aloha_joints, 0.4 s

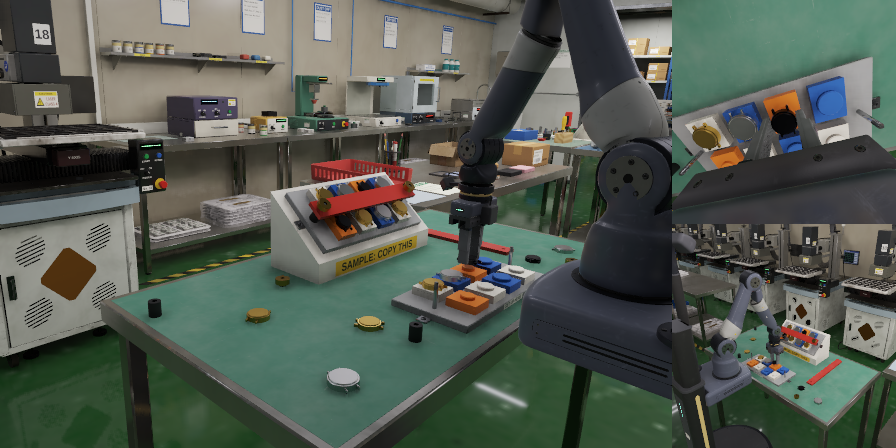R joints 12 35 117 0 28 -13, 373 -65 62, 1 0 -100, 1 -100 0, 35. Torso joints 527. Base. Camera -129 871 404, 66 -70 -27, -72 -69 3
[0.205, 0.618, 2.035, 0.003, 0.483, -0.222, 0.32, 0.527, 0.000, 0.000, 0.000]

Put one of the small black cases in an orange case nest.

[0.209, 0.625, 2.032, 0.003, 0.478, -0.225, 0.22, 0.527, 0.000, 0.000, 0.000]
